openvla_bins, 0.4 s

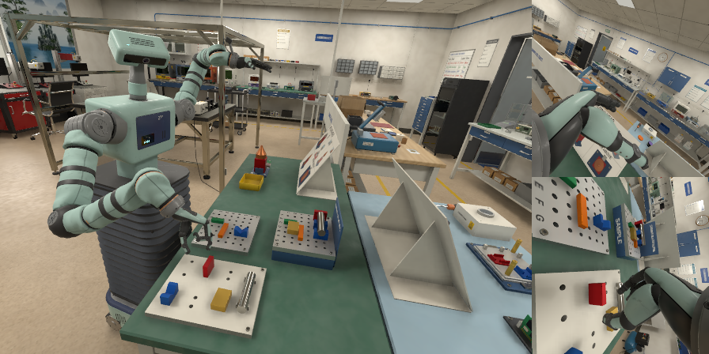R -179 188 666, 10 99 -3, 94 -8 33, 25, tips 12 13 104, 13 66 105, 6 37 62. L -17 -458 1059, 68 57 -47, -68 26 -69, 81, tips 13 10 103, 18 -89 104, 3 -89 105. Base. Camera 548, 7 -91 -41

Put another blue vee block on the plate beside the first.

105 143 92 125 179 151 81 128 128 128 128 128 128 128 128 128 128 128 128 128 128 128 255 128 128 128 128 128 128 128 128 128 128 128 128
